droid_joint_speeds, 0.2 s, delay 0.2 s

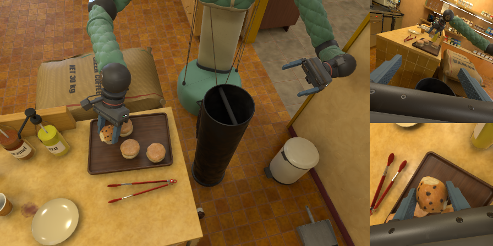R joints 73 28 -60 70 -134 84 57, 1073 -237 994, 47 -11 -88, -38 -92 -8, 56. L joints 9 41 8 118 -77 54 -34, 710 340 1057, 54 -84 -7, -83 -55 14, 110. Torso joints 659. Camera 1423 85 1744, -52 -10 -85, -25 97 4

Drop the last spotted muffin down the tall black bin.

[-0.05, 0.05, -0.01, 0.29, 0.01, 0.10, 0.11, 0.50, 0.00, 0.00, 0.00, 0.00, 0.00, 0.00, 0.00, 0.00, 0.000]
